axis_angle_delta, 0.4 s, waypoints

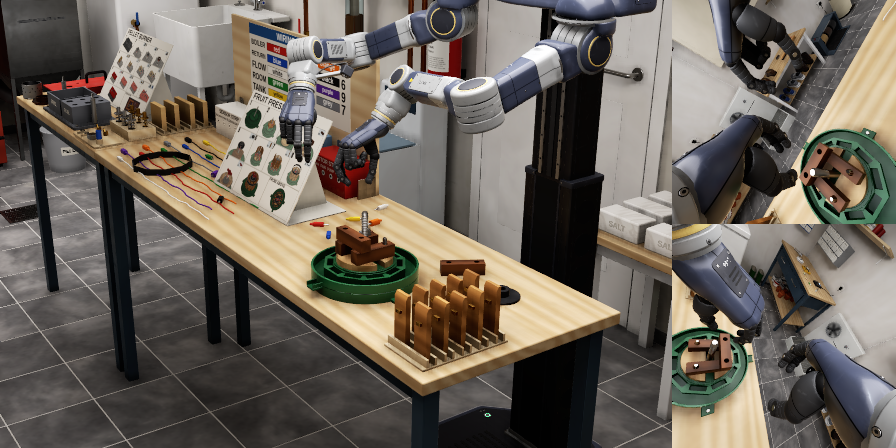R 501 -212 294, 0 0 -100, 64 76 0, 49, tips 15 15 124, 24 79 126, 6 79 125, -10 40 66, -22 39 59. L 437 -94 250, 8 16 -98, -92 40 -1, 33, tips 14 -23 124, 24 -70 125, 7 -71 125, -10 -40 66, -21 -39 59. Base. Camera 1618 1647 979, -50 -78 -37, -84 54 -1

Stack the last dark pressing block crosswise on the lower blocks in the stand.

right position: 0.0 0.0 0.0; thumb: 0.0 0.0 0.0; index: 0.0 0.0 0.0; middle: 0.0 0.0 0.0; little: 0.0 0.0 0.0
left position: -2.4 1.2 -1.4; rotation: -0.07 0.07 -1.00 27.5; gripper: 3.3; thumb: 0.0 0.0 0.0; index: 0.0 0.0 0.0; middle: 0.0 0.1 0.0; ring: 0.0 0.0 0.0; little: 0.0 0.0 0.0
base: 0.0 0.0 0.0
